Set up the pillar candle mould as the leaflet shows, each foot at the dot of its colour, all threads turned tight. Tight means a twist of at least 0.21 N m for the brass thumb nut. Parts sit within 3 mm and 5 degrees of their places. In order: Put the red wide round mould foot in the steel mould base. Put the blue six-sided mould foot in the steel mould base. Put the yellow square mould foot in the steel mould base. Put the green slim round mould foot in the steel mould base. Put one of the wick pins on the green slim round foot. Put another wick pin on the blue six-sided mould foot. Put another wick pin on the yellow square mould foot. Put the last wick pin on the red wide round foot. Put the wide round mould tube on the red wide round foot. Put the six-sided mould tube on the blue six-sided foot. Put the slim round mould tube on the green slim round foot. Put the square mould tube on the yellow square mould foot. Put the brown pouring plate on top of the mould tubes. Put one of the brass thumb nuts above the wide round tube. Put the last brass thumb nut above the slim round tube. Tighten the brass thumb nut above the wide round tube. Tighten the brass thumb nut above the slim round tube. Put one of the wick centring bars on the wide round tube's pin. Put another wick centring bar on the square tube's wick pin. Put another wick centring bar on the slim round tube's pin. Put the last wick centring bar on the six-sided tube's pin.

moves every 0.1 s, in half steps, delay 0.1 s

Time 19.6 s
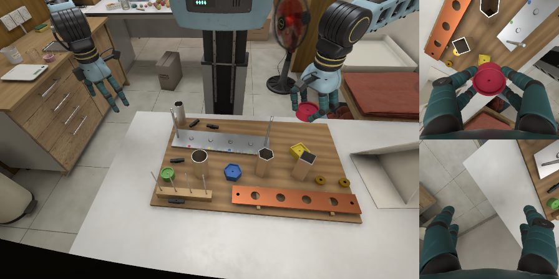C550 R416606386500600500577501436112t519434631i519566631m481566631r481434631e382537453 L562601357501600500447500585036t519526631i519474631m481474631r481527631e628537394

L358512503500510502500
L359512509498510502500
L360512515498510502500
L362512525498510502500e381510424
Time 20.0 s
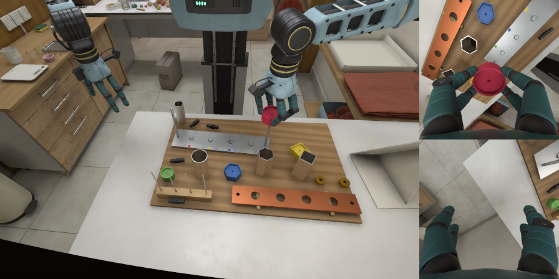C550 R416605386500600500577501436112t519434631i519566631m481566631r481434631e382537454 L538603357501600501452500588036t519526631i519474631m481474631r481527631e611539374

L364512533498510502500e373510435
L365514542499510504500e375512449
L369514550501510504500
L374518557500510502500
